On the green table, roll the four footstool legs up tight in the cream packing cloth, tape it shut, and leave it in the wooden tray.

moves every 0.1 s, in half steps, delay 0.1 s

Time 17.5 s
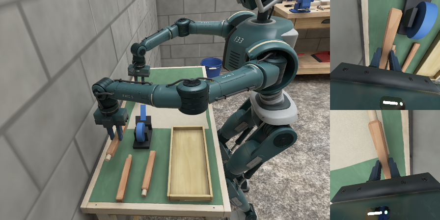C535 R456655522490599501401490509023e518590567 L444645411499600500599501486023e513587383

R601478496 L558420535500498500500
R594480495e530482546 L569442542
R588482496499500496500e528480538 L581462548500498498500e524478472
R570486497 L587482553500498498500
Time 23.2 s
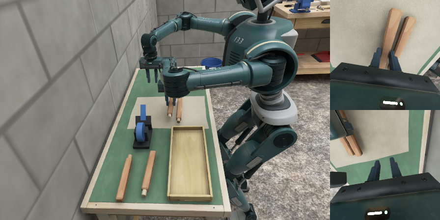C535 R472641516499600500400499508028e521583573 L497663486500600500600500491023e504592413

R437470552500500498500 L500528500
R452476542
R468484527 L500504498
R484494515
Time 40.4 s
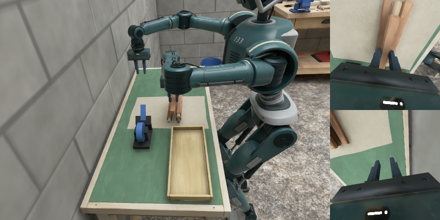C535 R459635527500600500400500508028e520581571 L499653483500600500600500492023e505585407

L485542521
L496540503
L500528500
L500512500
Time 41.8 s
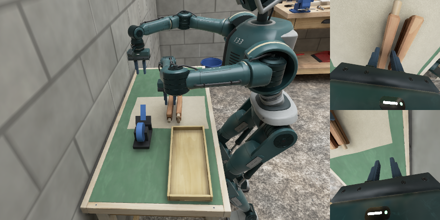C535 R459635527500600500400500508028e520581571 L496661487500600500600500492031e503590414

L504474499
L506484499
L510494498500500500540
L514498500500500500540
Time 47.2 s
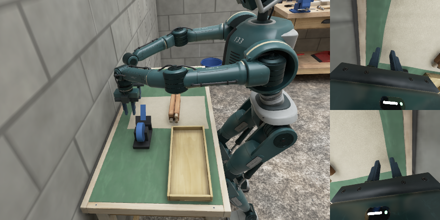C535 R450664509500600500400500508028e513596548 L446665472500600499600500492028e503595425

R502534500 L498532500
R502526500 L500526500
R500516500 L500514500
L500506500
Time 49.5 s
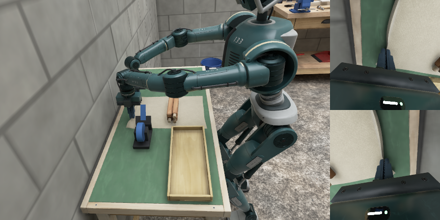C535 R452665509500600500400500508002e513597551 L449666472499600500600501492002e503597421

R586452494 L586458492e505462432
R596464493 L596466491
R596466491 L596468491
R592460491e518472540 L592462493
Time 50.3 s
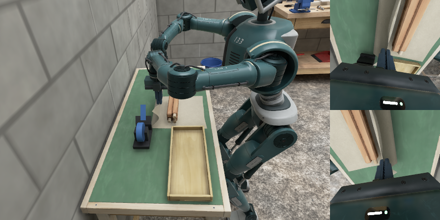C535 R489645506499600500400499508002e522583573 L486645469499600500600501492002e507582397

R592460491e515476516 L592462493e511476478
R596480493500500498500e510484515 L596482493e510488484
R598508493e506498509 L596510493e506498487
R592534491e498512502 L590538494500500500500e500512498
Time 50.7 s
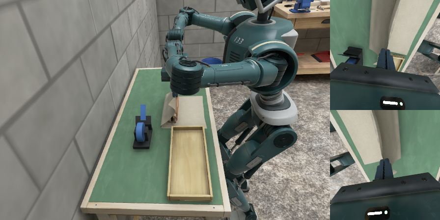C535 R508636504499600500400499508002e525578578 L505637467499600500600501492002e510577393

R580562491e493526495 L578564494e493528507
R562576494500500498500 L560578497e490538512
R528578498 L526578498e493542505
R492572501 L492570501e495540505
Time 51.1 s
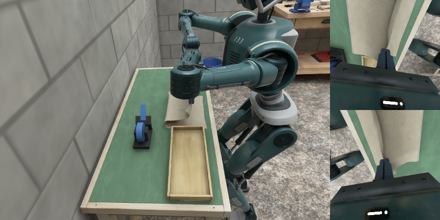C535 R525648503499600500400499508002e524582577 L522649466499600500600501492002e509582393

R466560503 L466560503e498534500
R454550503 L456550503e498526500
R466548503 L466548501
R482540501500500502514 L482540501500500500514
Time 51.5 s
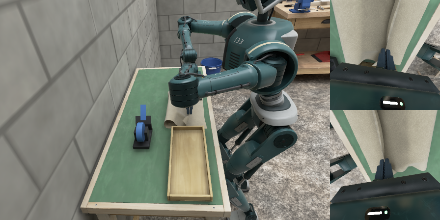C535 R520662503500600500400500508002e523591577 L517663466500600500600500492002e508590394

R496528501500500500510 L496528501500500500510
R498510500500500500500
hold
hold
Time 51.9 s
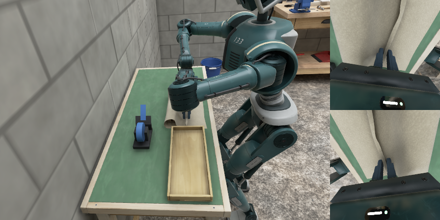C535 R518667503500600500400500508012e523593576 L515668466500600500600500492012e508593395

hold
hold
hold
L500498500
hold
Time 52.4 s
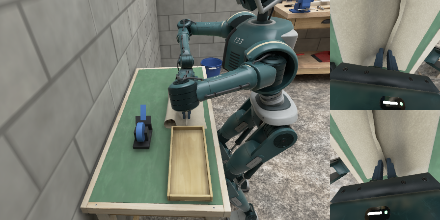C535 R518667503500600500400500508012e523593576 L515668466500600500600500492012e508593395

hold
hold
R514474498 L514474498
R534452497 L534452497
R558456495 L560456497
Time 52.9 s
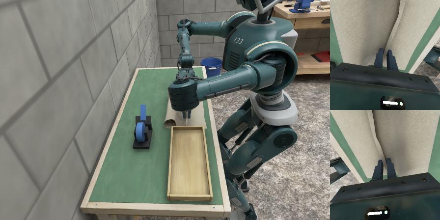C535 R519665503500600500400500508012e523593576 L516666466500600500600500492012e508592394

R578472494500500500516 L578472494500500500516e497482509
R572484495 L570484495
R556490495 L556492495
R532496497 L530498497
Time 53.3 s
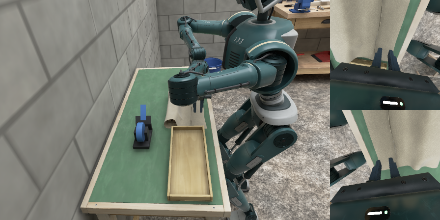C535 R533658502499600500400499508027e522590575 L530659465500600500600500492023e508588395

hold
L502500500
hold
L500500500
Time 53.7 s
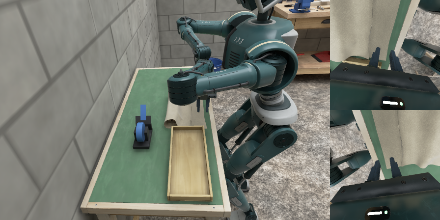C535 R537658502500600500400500508028e522590574 L534659465500600500600500492028e507588396

hold
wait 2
R498526500 L502526500
R496550501e499526494 L502550500
R496554501e499528494 L502554500
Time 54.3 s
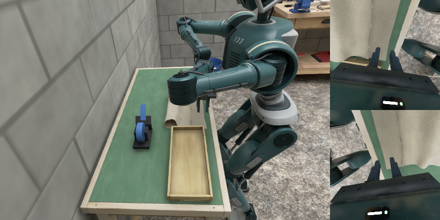C535 R537659502500600500400500508028e522591574 L534660465500600500600500492028e507589396

R498542500e499522496 L502542500
R500534500 L502534500
R500526500 L500526500
R500514500 L500514500
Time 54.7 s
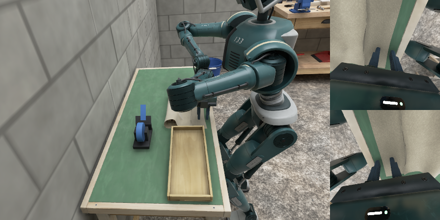C535 R536669502500600500400500508028e521596573 L535670465500600500600500492028e507596398

hold
R500506500500500498472 L500512500500500498472
hold
hold
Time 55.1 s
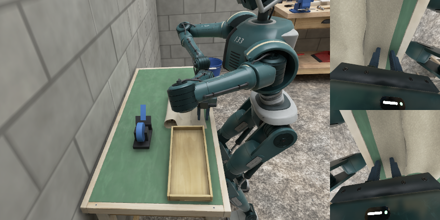C535 R536670502499600500400499508023e521597573 L534670465499600500600501492022e507596398

hold
hold
hold
hold
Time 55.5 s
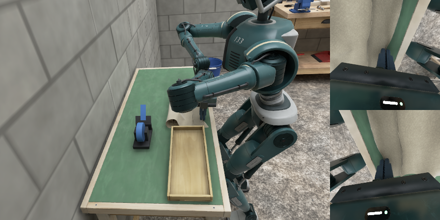C535 R536670502499600500400499508002e521597573 L534670465499600501600501492002e507596398

hold
R494480501 L494486499
R484450503 L482458499
R466428503 L462432502
R450424504 L448424504
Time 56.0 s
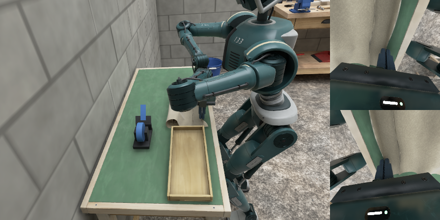C535 R535668502500600500400500508002e522594574 L533668465500600500600500492002e507593397

R432432505 L434428506
R424444506 L426440506
R414456508 L416452507
R408470509500500502500e502480500 L410468508e502478500
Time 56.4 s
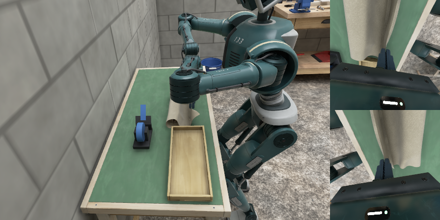C535 R522651503501600500400501508002e524585577 L519652466500600500600500492002e509584393

R406486509e497488492 L406484507
R410500506 L410500506500500500500
R426520506 L426518506
R444534505 L444534505
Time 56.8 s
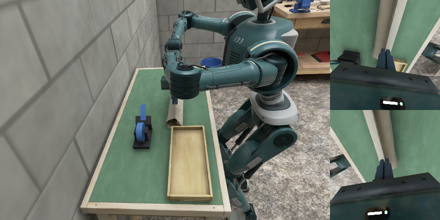C535 R502647504501600500400501508002e523583576 L500648468500600500600500492002e509582394

R464540504 L462538504
R474536502500500502515 L474536502500500500514
R486522500500500502510 L486522500500500500510
L494510501
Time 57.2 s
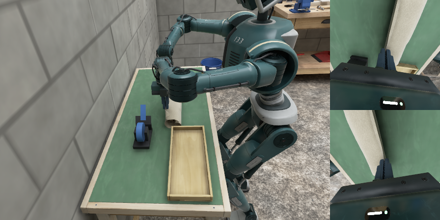C535 R493655505500600500400500508005e521587574 L490655468500600500600500492008e507586397

L500500500500500502500
hold
L500500500
hold
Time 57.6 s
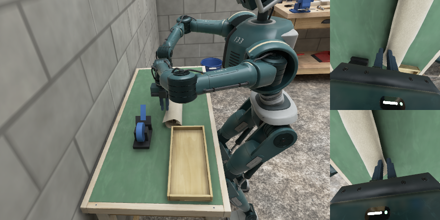C535 R493655505500600500400500508012e521588574 L490656468500600500600500492012e507587397

hold
hold
hold
R498488500 L498484500
R498476500 L498470500
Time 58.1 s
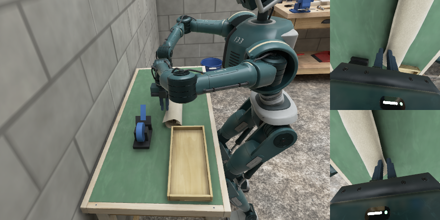C535 R493655505500600500400500508012e521588574 L490656468500600500600500492012e507587397

R500472500 L498468498
R504478499498500500500 L500476498500498500500
R511486494492498511500 L497480496498484511500
R518492489485496523500 L495484497495468519500
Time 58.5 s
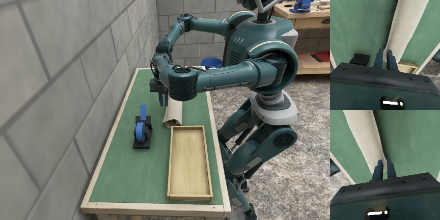C535 R493650505499600499400499508012e522586574 L489650468499600500600501494012e508584396

R524498486482494527500e524498537 L497486494496458523500e501474506
R528502485480494527540 L497486492496458525522
R530502485480494527540 L496486490494458525500
R532502485480494525540 L499486492494458525500
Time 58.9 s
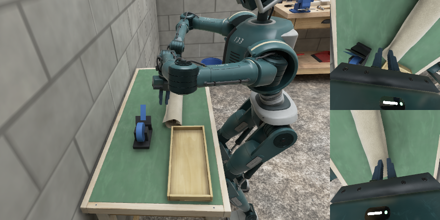C535 R498650502479597485402479506016e526586582 L488646467483598494596518522021e508579397

R530502485480494525540 L497486492494458525500
R528502485482494527537 L494486491496458525500
R522506488483494523500 L491484491496460523500
R517508491485496521500 L484484490496460523500
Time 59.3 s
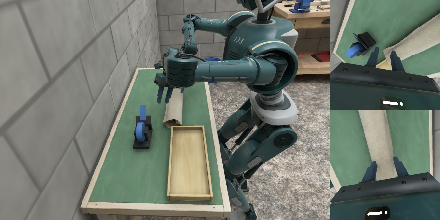C535 R504650499461588471408461505052e532590588 L488644465470594482580535549034e507576401

R512510496487496518500 L472482492494460523500
R510508496488496516500 L467482493494460523500e495484535
R506506499493498509500 L462482492496460525500
L460484492496458525500
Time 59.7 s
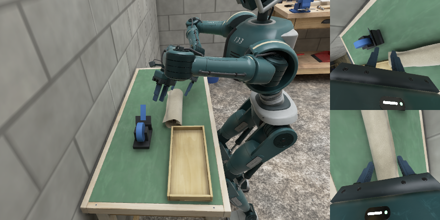C535 R507652498452579462413451507067e536596593 L482640463462587468555549568034e506574407

L460484492494458525500
R500500500500500500500 L465484493494460523500e499484543
R500500500 L465482493496462523500e503474546
L467482493496464523500e502484540
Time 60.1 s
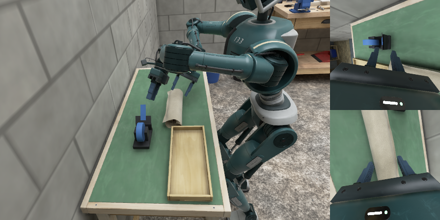C535 R507652498451579462414450507067e537597593 L473637462460578452522559578034e505572416

L481490495498478514500e500496524
hold
L500500500500500500500
hold
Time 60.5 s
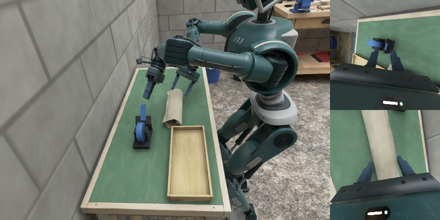C535 R507652498451579462414450507067e537597593 L470635461461574446507561579034e506569421

hold
R497514496 L495510495
R495526495 L490518489
R493530495 L488522488
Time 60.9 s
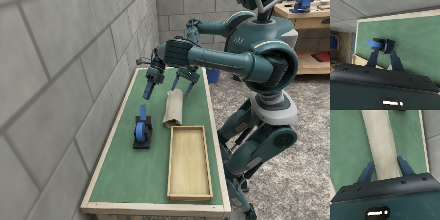C535 R506654497452579462414450507067e537598593 L469636460461574446507561579034e506570421

R493524497 L488520488
R489516498 L490516489
R484508501 L493514491
R484502501 L493512491
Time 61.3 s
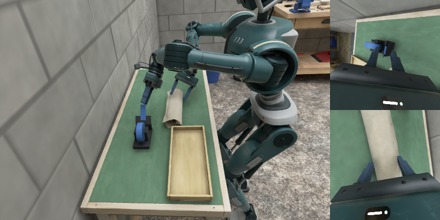C535 R504658497452579462414450507067e536601592 L467640458461574446507561579034e505572419

R484502501500500498500e496490501 L493510491
R490504500498500486500e493482495 L494510491
R496508499498500474500e491476495 L495512493
R500508498497500468500
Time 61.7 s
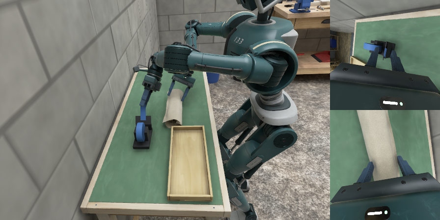C535 R502659497457581461410456508067e535599591 L466643456461574446507561579034e505574418

R500510498497500466500 L498502498
R500510498497500466500 L500500500
R499510496499500466500
R499516494498500472500
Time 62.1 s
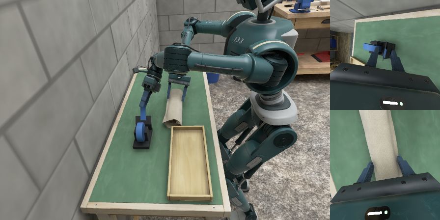C535 R502662496478589459402480508067e533595590 L465643456461574446507561579034e505574418

R499524494499500478500
R501530494499500480500
R499528494499500482500
R499518496498500490500
